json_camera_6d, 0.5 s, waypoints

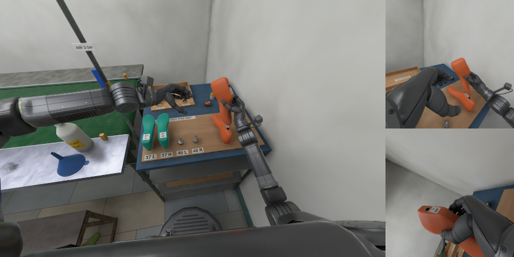R 171 -151 649, -73 -65 20, 65 -57 50, 46, tips 14 15 124, 20 75 125, 4 77 125, -13 77 122, -27 76 109. L -24 -101 515, 77 43 47, -19 86 -47, 70, tips 15 -5 125, 21 -89 126, 4 -89 125, -13 -90 122, -28 -91 108. Base. Head -5 50. Camera 1457, 0 -64 -77
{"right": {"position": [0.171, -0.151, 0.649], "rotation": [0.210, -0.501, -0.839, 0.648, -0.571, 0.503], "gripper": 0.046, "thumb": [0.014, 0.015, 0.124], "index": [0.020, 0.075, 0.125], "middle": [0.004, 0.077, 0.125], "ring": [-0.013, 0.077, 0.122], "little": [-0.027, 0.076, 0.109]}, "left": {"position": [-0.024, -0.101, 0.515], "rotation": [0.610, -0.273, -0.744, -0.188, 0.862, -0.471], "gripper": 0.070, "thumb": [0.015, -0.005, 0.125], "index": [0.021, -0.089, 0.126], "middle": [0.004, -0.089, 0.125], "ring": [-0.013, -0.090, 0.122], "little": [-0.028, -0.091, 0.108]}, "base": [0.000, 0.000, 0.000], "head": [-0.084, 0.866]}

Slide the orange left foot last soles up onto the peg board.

{"right": {"position": [0.119, -0.127, 0.590], "rotation": [0.414, -0.317, -0.853, 0.431, -0.757, 0.491], "gripper": 0.032, "thumb": [0.018, 0.050, 0.116], "index": [0.020, 0.058, 0.122], "middle": [0.004, 0.067, 0.123], "ring": [-0.012, 0.072, 0.121], "little": [-0.027, 0.074, 0.109]}, "left": {"position": [-0.013, -0.099, 0.516], "rotation": [0.610, -0.274, -0.744, -0.188, 0.862, -0.471], "gripper": 0.070, "thumb": [0.015, -0.005, 0.125], "index": [0.021, -0.088, 0.125], "middle": [0.004, -0.089, 0.125], "ring": [-0.013, -0.090, 0.122], "little": [-0.028, -0.091, 0.108]}, "base": [0.000, 0.000, 0.000], "head": [-0.084, 0.866]}
